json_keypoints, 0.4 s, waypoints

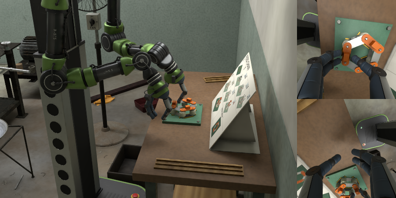R 386 -108 96, 0 0 -100, -99 17 0, 26, tips 0 -22 145, 12 21 146, -12 21 146. L 393 93 74, 0 0 -100, 98 19 0, 24, tips 0 21 146, 12 -20 147, -12 -20 147. Base. Camera 825 -1350 820, -32 84 -44, 94 35 -3
{"right": {"points": [386.6, -108.3, 216.4, 409.0, -112.0, 96.3, 363.7, -104.1, 96.4], "thumb": [0.0, -22.2, 145.1], "index": [11.5, 20.6, 146.4], "middle": [-11.5, 21.1, 146.4]}, "left": {"points": [392.2, 92.3, 194.2, 414.3, 96.8, 74.3, 370.8, 88.3, 74.2], "thumb": [0.0, 21.3, 145.6], "index": [11.5, -20.2, 146.6], "middle": [-11.5, -19.9, 146.5]}, "base": [0.0, 0.0, 0.000]}

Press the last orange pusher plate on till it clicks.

{"right": {"points": [386.5, -108.3, 216.2, 408.9, -112.1, 96.2, 363.7, -104.1, 96.2], "thumb": [0.0, -22.3, 145.1], "index": [11.5, 20.4, 146.5], "middle": [-11.5, 21.8, 146.6]}, "left": {"points": [342.1, 115.5, 249.6, 366.7, 120.5, 129.7, 317.9, 111.0, 129.6], "thumb": [0.0, 25.5, 145.7], "index": [11.5, -23.6, 146.8], "middle": [-11.5, -24.0, 146.6]}}
